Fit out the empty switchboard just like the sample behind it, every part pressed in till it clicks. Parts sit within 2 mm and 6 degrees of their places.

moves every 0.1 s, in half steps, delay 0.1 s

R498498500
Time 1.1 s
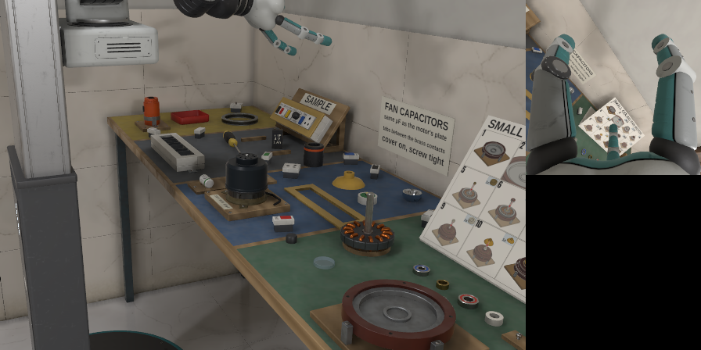C519 R519518558581513557558502418158t500410647i585472647m553573647r447573647l415472647e431425565

R498500502t500504500i496501500m498497500r502497500l504501500
R497504505501498504500t500507500i493502500m496494500r504494500l507502500
R493516514503494512500t500510500i491503500m494492500r506492500l509503500
R487530523505490522500t500510500i490503500m494491500r506491500l510503500
R475548534506486536500t500509500i490504500m494491500r506491500l510504500
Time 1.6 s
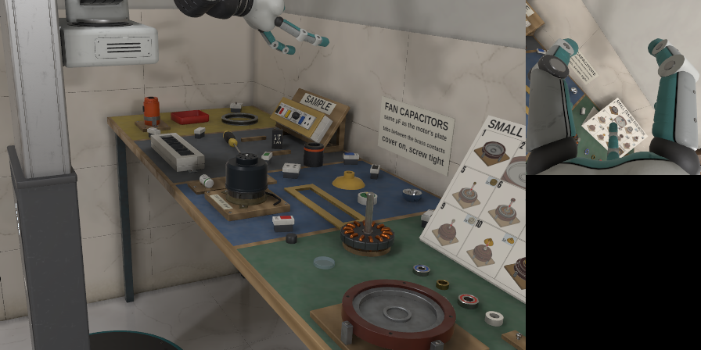C519 R518519559579516559559505420150t500417647i579474647m549567647r451567647l421474647e431425565

R460564541507484550500t500507500i490504500m494491500r506491500l510504500
R447574540503484561500t500505500i490504500m493491500r507491500l510504500
R438576534500484566500t500505500i490503500m493491500r507491500l510503500
R433574523493486565500t500506500i489503500m493491500r507491500l511503500
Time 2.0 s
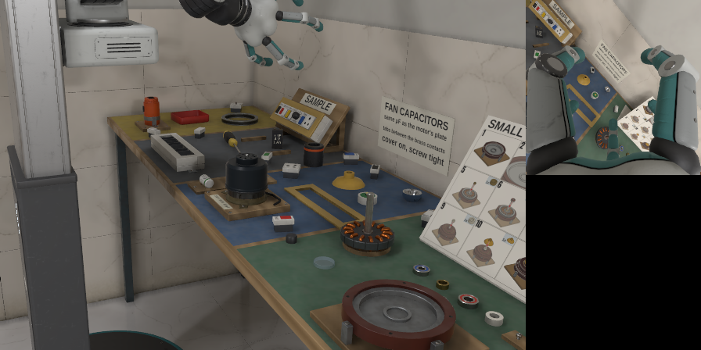C519 R509534567562539568562530427126t500427647i567479647m541556647r459556647l433479647e432425566

R429570511487490564500t500507500i489503500m493491500r507491500l511503500
R426564498481494563500t500508500i489503500m493491500r507491500l511503500
R425558483475496563500t500509500i491503500m497496500r503496500l509503500
R430550468468498558500t500509500i496502500m497496500r503496500l504502500
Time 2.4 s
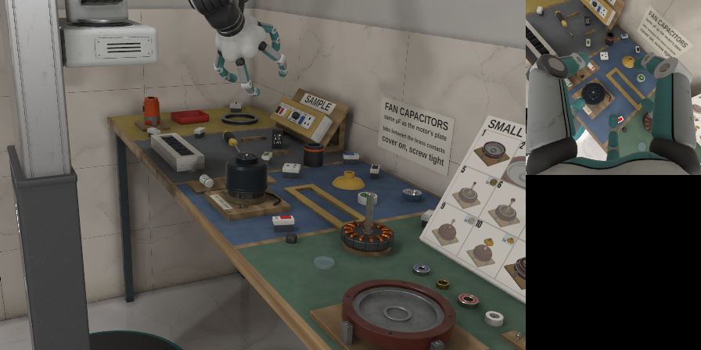C519 R493550570531567567546551428103t500435647i555482647m533546647r467546647l445482647e433424568

R435542455462502553500t500509500i496501500m498497500r502497500l504501500
R443532445457504546500t500509500
R452526439454504541500t500506499i488504498m493491498r507491498l512504498
R463524442456504534500t500521495i469510490m481473490r519473490l531510490
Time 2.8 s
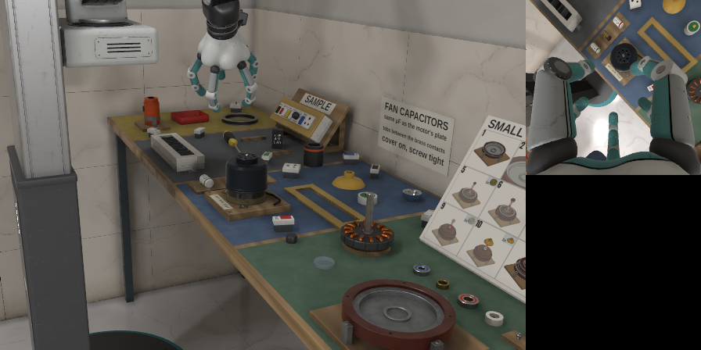C519 R477561560499589546525544414090t500446647i549484647m530542647r469542647l451484647e432423571

R475522450459504527500t500502500i499501500m499499500r501499500l501501500
R496532472467502517500t500497501i509497502m505507502r495507502l491497502
R518552500477502505500i518494504m511515504r489515504l482494504
R544576507479502488500
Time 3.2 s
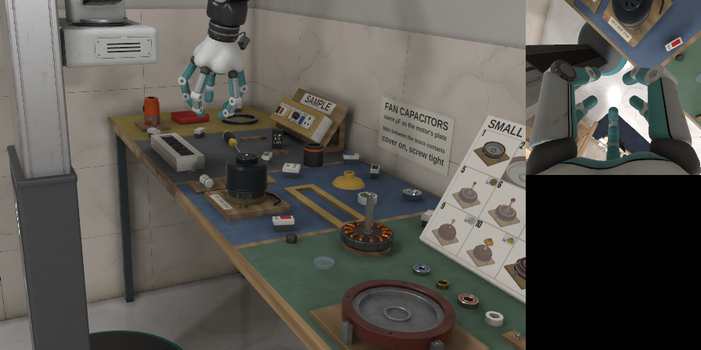C519 R472567549481597518515521403069t500454646i538488645m524533645r476533645l461488645e436424572

R573596497475500471500t500499500
R589608487473500461500
R593614484474500456500
R581604489479500460500
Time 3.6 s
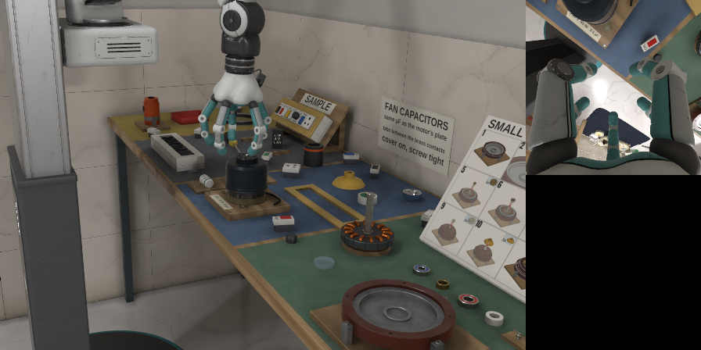C519 R487588547498600501516501401085t500449647i548484646m530541647r470541647l452484646e451433568

R564588492485500466500
R542560495489500476500
R521532502493500487500
R508512500
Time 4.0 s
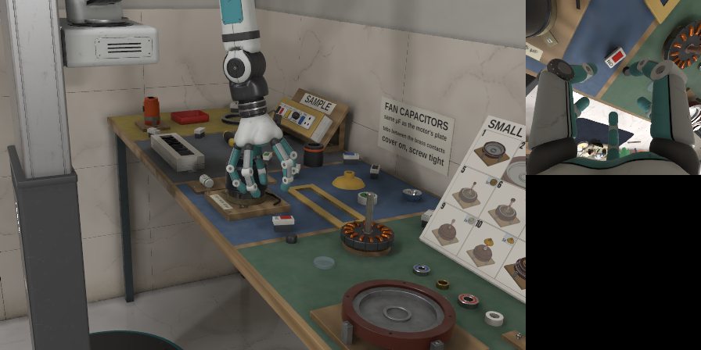C519 R502608545522597489515485402085t500449647i548484646m530541647r470541647l452484646e466448564

hold
R498498500500500498500
R496498501
hold
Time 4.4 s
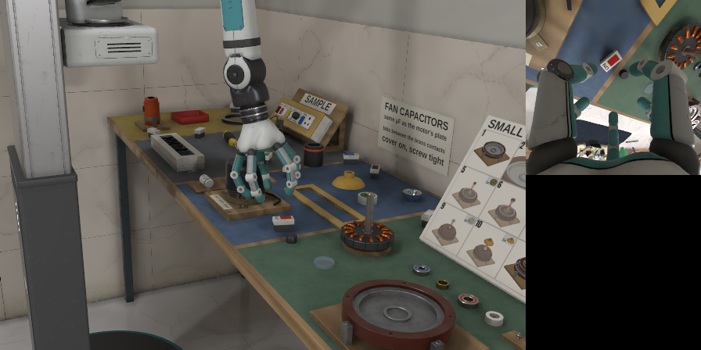C519 R504609545524596487514484402085t500449647i548484646m530541647r470541647l452484646e468450564

hold
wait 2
R498496500
hold
R496498501
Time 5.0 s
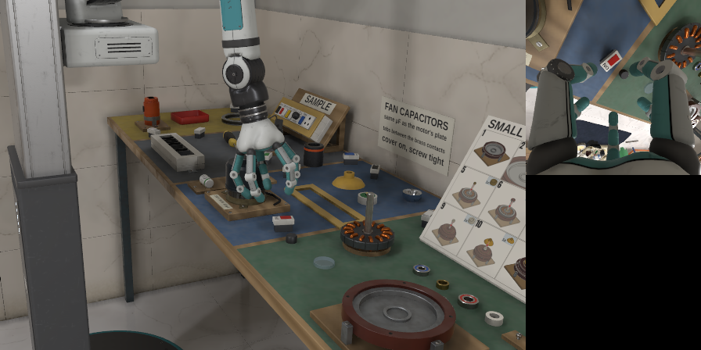C519 R503609545524596487514483402085t500449647i548484646m530541647r470541647l452484646e468450564

hold
hold
R502502502503500503500t500502500i498501500m499498500r501498500l502501500
R507506505506500507500t500506500i495502500m497495500r503496500l505502500
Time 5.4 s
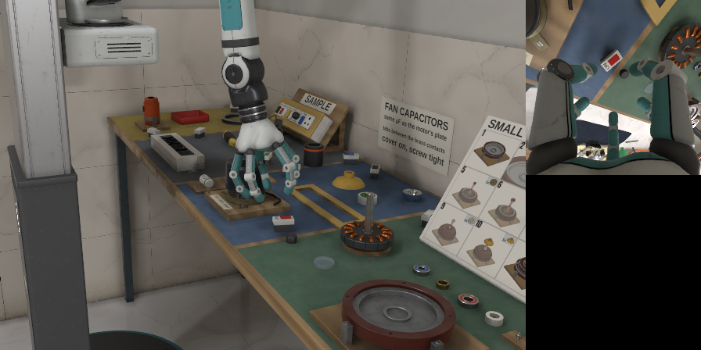C519 R503609545524596488514484402085t500449647i548484646m530541647r470541647l452484646e467449563

R516516509507500515500t500509500i492503500m495493500r505493500l508503500
R525524513510498520500t500511500i490503500m493491500r507491500l510503500
R530532514511500524500t500505499i494502499m496495499r504495499l506502499
R527536513511500524500t500521492i472509489m483477489r517477489l528509489
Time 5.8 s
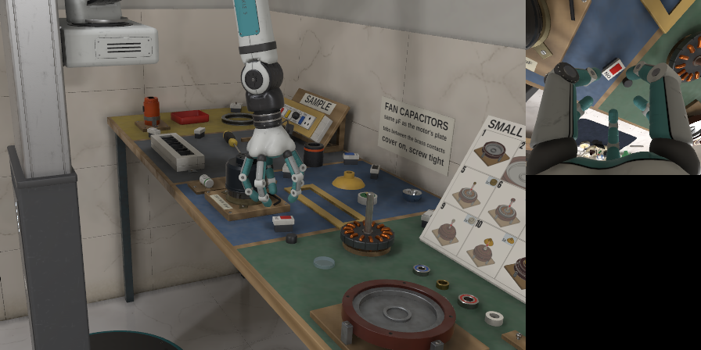C519 R507614548512599494516492402067t500459647i540487647m525534647r475534647l460487647e471453564

R519530510510500518500t500502500i499500500m499499500r501499500l501500500
R510522506506500509500t500501502i500500502m500500502r500500502l500500502
R503512503501500504500t500507498i490503497m494491497r506491497l510503497
Rt500497501i503499502m502503502r498503502l497499502
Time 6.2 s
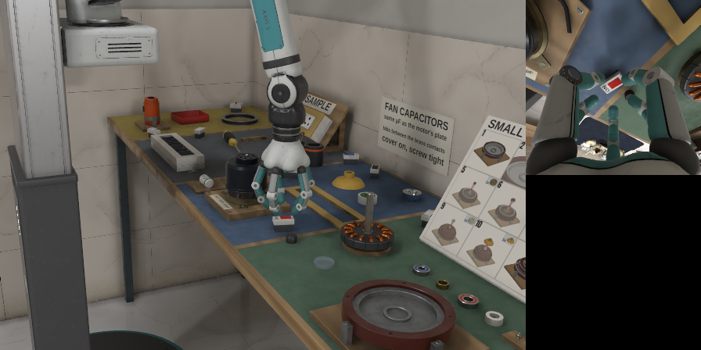C519 R511620550500600500517500401053t500465646i533489646m520528646r480528646l467489646e477462564

hold
Rt500492503
hold
hold
